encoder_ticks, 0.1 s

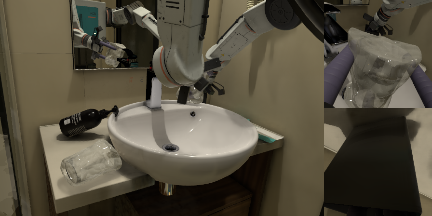R joints 99 -5 -28 45 67 -47 78, 885 -285 51, 41 12 -91, -91 15 -39, 20. L joints 140 -8 17 127 -50 70 8, 598 -55 230, 66 -70 -29, -57 -71 41, 78. Torso joints 757. Camera 44 382 361, 82 -49 -31, -50 -87 6
3175,1987,1725,2558,2815,1508,2936,20,3639,1956,2238,3488,1484,2850,2138,78,757

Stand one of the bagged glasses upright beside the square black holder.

3174,1987,1726,2555,2816,1508,2936,20,3636,1956,2237,3484,1468,2854,2131,69,758
